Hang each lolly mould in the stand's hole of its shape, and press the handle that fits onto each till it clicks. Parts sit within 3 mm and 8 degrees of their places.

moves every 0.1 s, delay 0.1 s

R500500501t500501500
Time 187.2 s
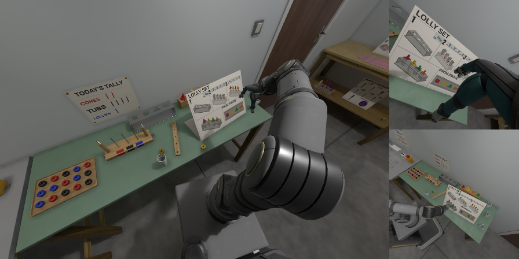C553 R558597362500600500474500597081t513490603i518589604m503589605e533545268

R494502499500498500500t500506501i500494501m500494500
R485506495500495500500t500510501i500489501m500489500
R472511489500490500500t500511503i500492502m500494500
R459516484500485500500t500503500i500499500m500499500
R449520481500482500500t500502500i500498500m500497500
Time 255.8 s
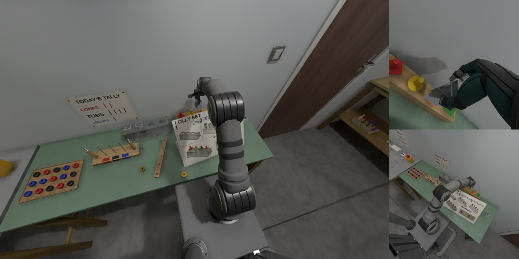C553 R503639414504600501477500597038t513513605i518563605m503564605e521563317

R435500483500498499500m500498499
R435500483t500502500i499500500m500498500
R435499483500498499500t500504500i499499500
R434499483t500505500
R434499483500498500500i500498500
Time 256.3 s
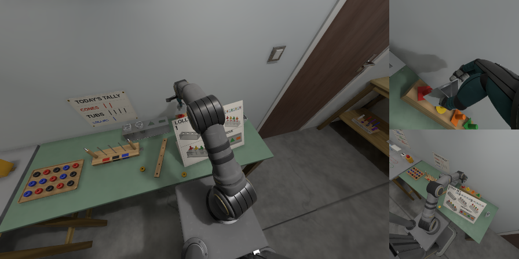C553 R476639407505600501475500597038t513513604i518563605m503564605e508564313

R435500483m501497499
R435500483500498500500t500503500i500498500
R435500483i500499500m501498499
R435500483500498500500t500502500
R440499484i499500500
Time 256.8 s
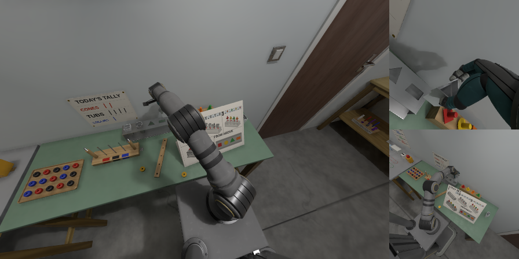C553 R449639400505600501473501596038t513513605i518563605m503564605e495571310

R447500486501498500500t500502500
R461500490
R474500493
R487499496
hold
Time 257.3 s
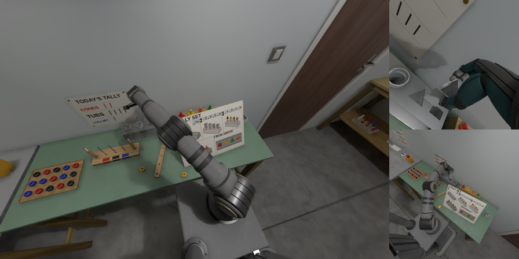C553 R428639395506600501471500596038t513513605i518563605m503564605e487582310

hold
hold
R501499501
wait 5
R502499500
R503499500
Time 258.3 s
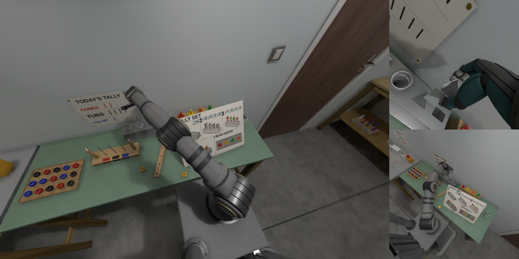C553 R427639394505600502471500596038t513513605i518563605m503564605e486583310

hold
hold
hold
R500513501499501501500
R500527501499502501500
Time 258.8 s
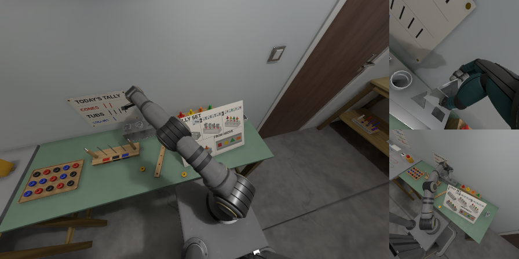C553 R427639394505600502471500596038t513513605i518563605m503564605e486582310

R499541501498502502500
R499545501499502502500
R500546500
R501544500
R501536500
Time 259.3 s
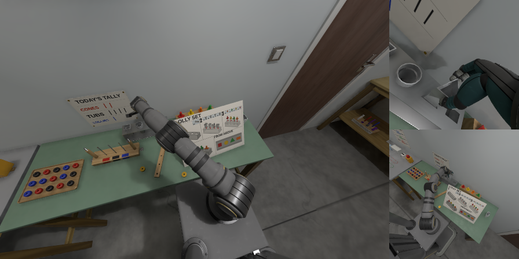C553 R426655394503600500473501596039t513513605i518563605m503564605e484588312

R502528500
R501520500
R502516500
hold
hold
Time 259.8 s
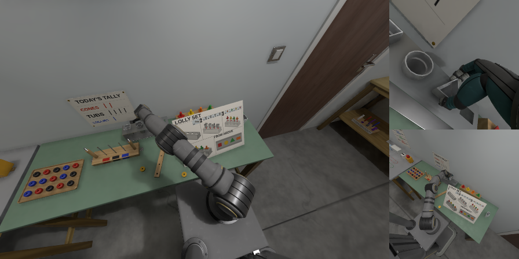C553 R426666394503600500473501596039t513513605i518563605m503564605e482593312

R501501501
Rm500499500
hold
R501500500
Rt500502500
Rt500501500m501500500
Rt500499500i500501500m500501500
Rt500498500i500502500m500502500
Rt500497500i500503500m500503500
Rt500496500i500504500m500503500
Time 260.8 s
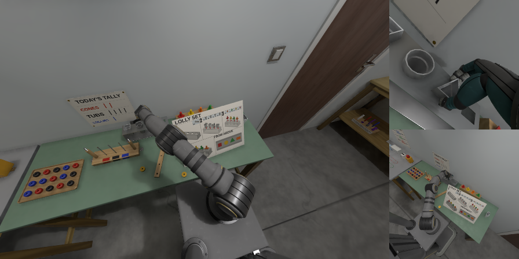C553 R426667394503600500473501596040t513512605i518564605m503564605e482594313

Rt500492500i500511500m500509500
Rt500491500i500511500m500511500
Rt500494500
Rm500504500
hold
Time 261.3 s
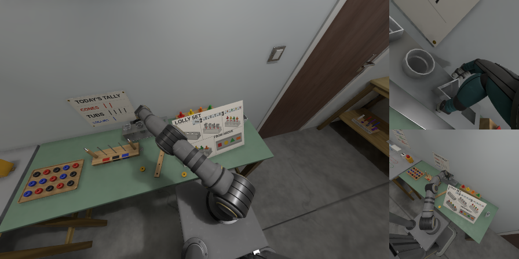C553 R427667394503600500473501596060t513503605i518576606m503575605e482594313

hold
R501490500
R501476500500499500500
R501459500499494500500
R501447501499487499500
R501439501499481499500
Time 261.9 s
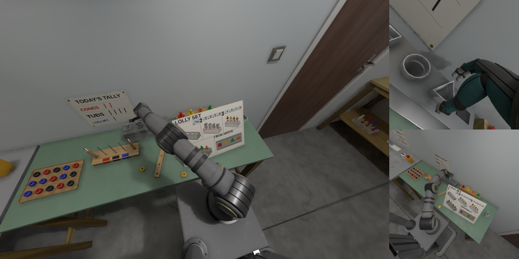C553 R427661394503600500472501596063t513501605i518577605m503577605e483591312

R501435501499478499500
R501433500499477499500
R502434501498476499500
R506438501498476499500
R513444501498476499500
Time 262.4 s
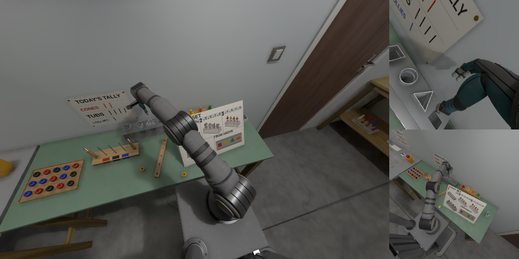C553 R426635394505600500445503583063t513502605i518577605m503577605e492580315

R521452500498477499500
R529460500498477499500
R537470500498477499500
R546479500498476499500
R554487499499476499500
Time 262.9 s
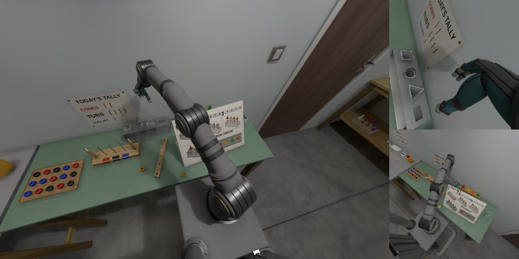C553 R435616394507600499420506560063t513502605i518577605m503577605e501575319

R561493499499476499500
R565497499498477499500
R566499499498477499500e533487501
R567500499498477499500
R567500499498476499500
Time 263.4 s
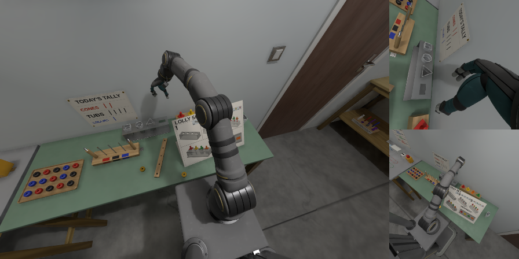C553 R456613394508600501406508534063t513502605i518577605m503577605e516567319

R567500499498476499500
R567500499498477498500
R566500499498477498500
R566501499498477498500
R559501499498480499500
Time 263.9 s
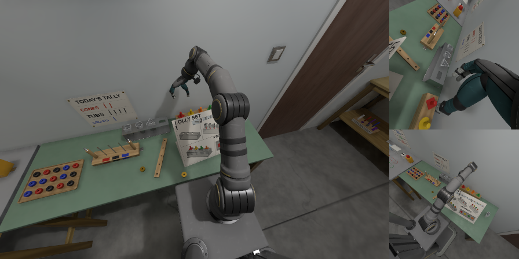C553 R485612394509600502400509497063t513502605i518577605m503577605e528566321

R547501499498484499500
R531501499498490499500
hold
R507500500500498499500
R502500500
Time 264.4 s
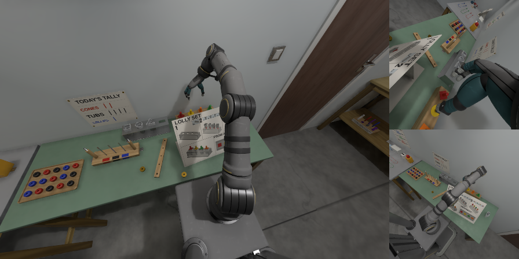C553 R503612393510600502403510476063t513502605i518577605m503577605e533570325

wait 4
R500500500
hold
hold
R500500500 B500497500
B499490500
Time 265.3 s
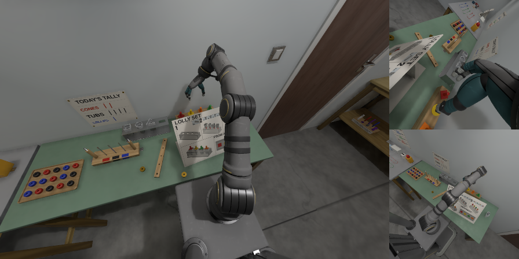C553 R504613393510599503404511475063t513502605i518577605m503577605e533570325

B498479500
B496467499
B495457499
B495448499
B495441499
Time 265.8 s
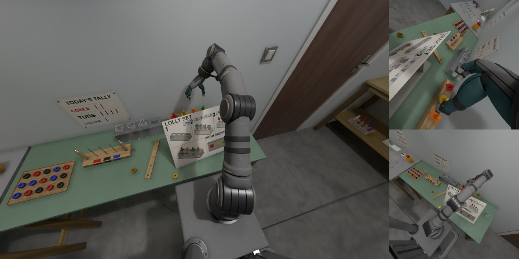C553 R504613393510599503404511475063t513502605i518577605m503577605e531570324

B494435499
B493431499
B493429499
B493430499
B493433499
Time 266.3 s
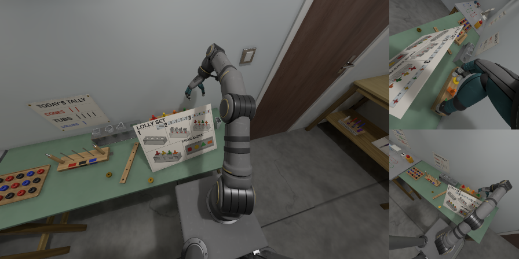C553 R503613393510599503404511475063t513502605i518577605m503577605e533570325

B493438499
B494445499
B495453499
B497462499
B498473499
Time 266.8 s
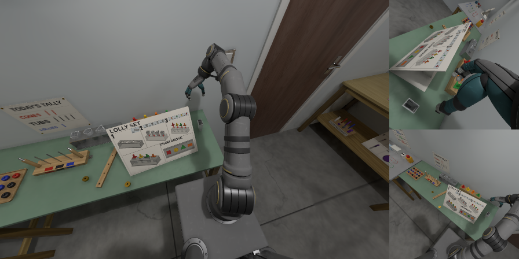C553 R503613393510599503404510475063t513502605i518577605m503577605e531570324

B498485500
hold
hold
hold
hold
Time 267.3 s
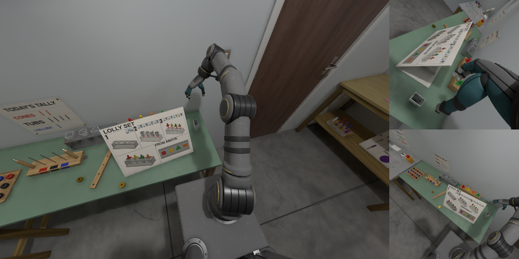C553 R503613393510599503404511475063t513502605i518577605m503577605e533570325

R501500500
hold
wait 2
R501511500t500503500i500495500m500495500
R501524500
R501540501m500495500
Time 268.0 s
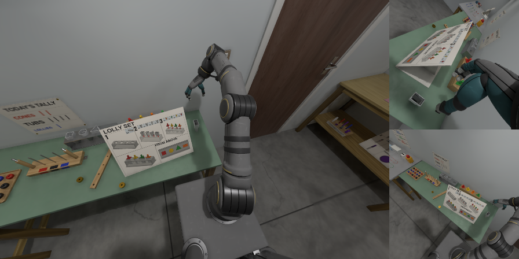C553 R503613393510599503404511475062t513502605i518576605m503576605e534570325

R500551501t500503500i500496500m500497500
R500557501
R501560501t500503500i500498500
R501559501t500503500m500499500
R501557501i500497500m500498500
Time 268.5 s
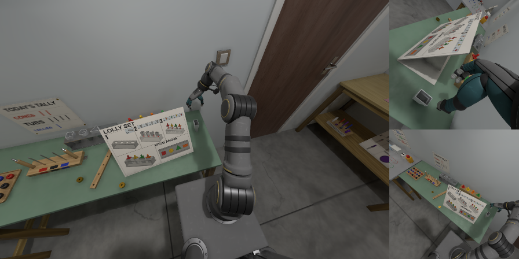C553 R504633394510599502404511475052t513506605i518570605m503571605e535572326

R501547500t500500499i500500499m500499500
R501535500t500502500i500498500m500499500
R501520500t500501500i500502500m500501500
R500510500
Ri500501500
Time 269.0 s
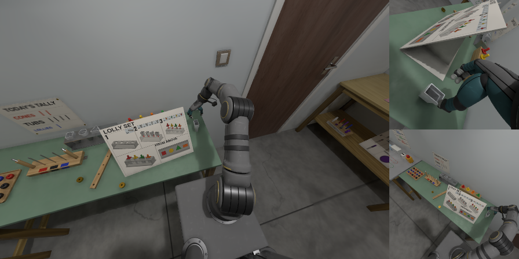C553 R504652394510599502404511475048t513509605i518569605m503570605e536577329

hold
hold
R500513500
R500526500500499500500
R500537500
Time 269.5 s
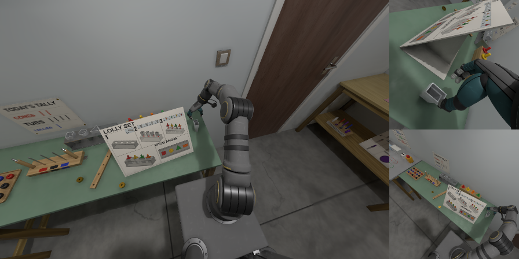C553 R504655394510599503404511475049t513509605i518570605m503570605e536578330

R500539500
R501534500
R501527500
R501516500
hold
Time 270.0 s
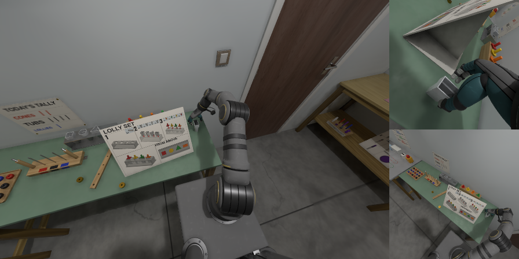C553 R504669394510599502404511474049t513509605i518570605m503570605e536585333

R500502500
hold
R500500500
hold
Rt500505500i500494500m500494500
Rt500511500i500489500m500489500
Rt500512500i500488500m500488500
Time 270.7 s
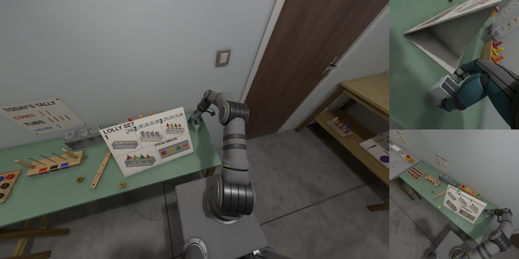C553 R504670394510599503404511474044t513511605i518567605m503568605e536586334

Rt500501500i500499500m500499500
Rt500507498i500496499m500498499
Rt500503500i500497500m500497500
R500492500t500504499m500497499
R500478500t501509498i500494499m500497499
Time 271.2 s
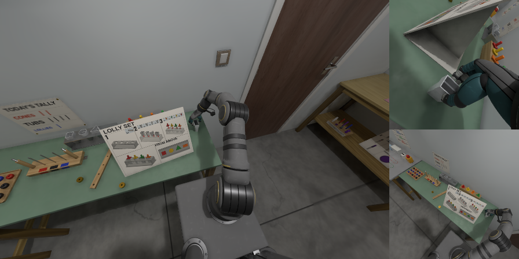C553 R504670394510599503404511474027t513520604i518559605m503559605e536586334

R500466500t501516496i500491498m500496499
R501460500t501515496i500491497
R501467500t501515496i499489497m501494499
R501479500
R500491500
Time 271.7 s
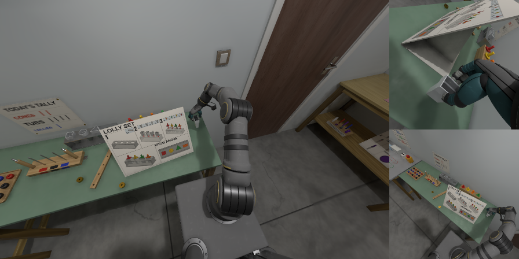C553 R504659394510599503404511474025t513521604i518558605m503559605e536580331

R500497500m500494498
hold
hold
R500489500500507501500
R500478501500514501500
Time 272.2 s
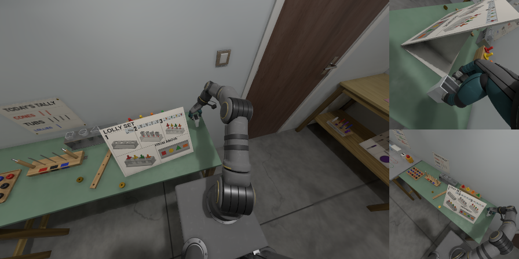C553 R504656394510599503404511474024t513521604i517558605m503558605e536579331

R499469502500520501500
R498468504500522501500
R496471507500522501500
R494475510500523501500
R491479514500523501500
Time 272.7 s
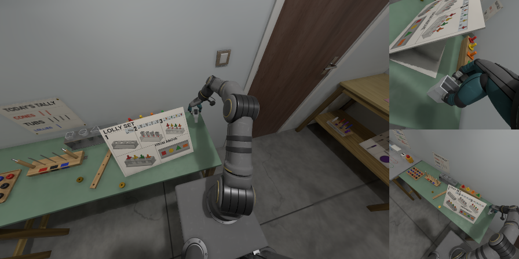C553 R503645395509600500400509502024t513521604i517558605m503558605e536571325

R489482517500523501500
R486486521501523501500
R484490524501523501500
R481494526501523501500
R480497526500523501500
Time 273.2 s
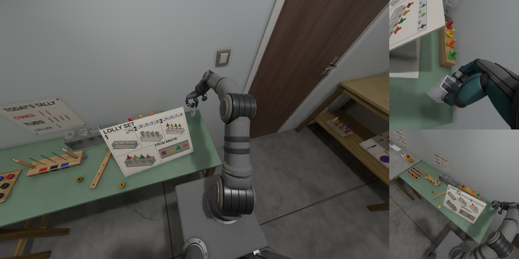C553 R498639402508600498405508531024t513521604i517558605m503558605e533569324

R479499524501523500500
R478500520501523500500
R477499514501523501500
R476499508501523501500
R475499502501523501500
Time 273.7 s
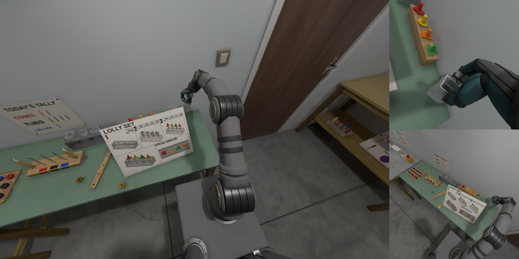C553 R488638411506600495423508563024t513521604i517558605m503558605e526572325

R473500497501523500500
R472499491500523500500
R472500485500523500500
R472499481501523501500
R472499479501523501500
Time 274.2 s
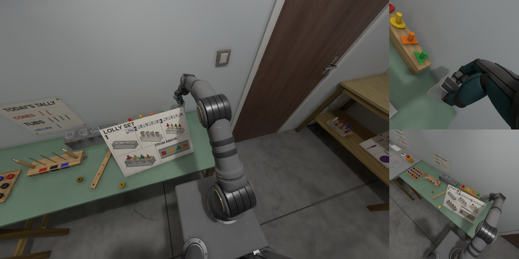C553 R477638409504600494448507585024t513521604i517558605m503558605e516568320

R473499479501522501500
R476499481500520501500
R484499487500513500500
R492499494500507500500
hold
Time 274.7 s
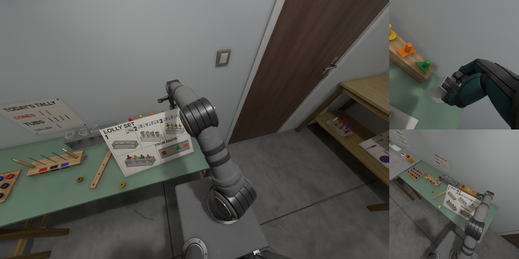C553 R467638401501600494472506596024t513521604i517558605m503558605e505565311

hold
hold
hold
B500505500
B501513500
B502523500
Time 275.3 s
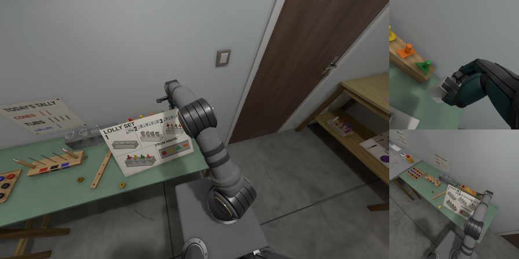C553 R466638401501600494473506596024t513521604i517558605m503558605e503565310

B502533500
B502542500
B503550500
B504556500
Rt503515496m500494498 B504562500
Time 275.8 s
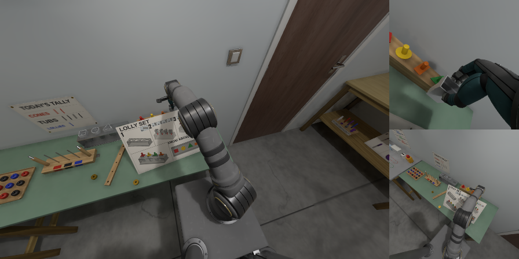C553 R467638401501600494473506596024t513521604i517558605m503558605e506565311

B504567500
B504571500
B505573500
B505573500
Rt500515496 B505572500
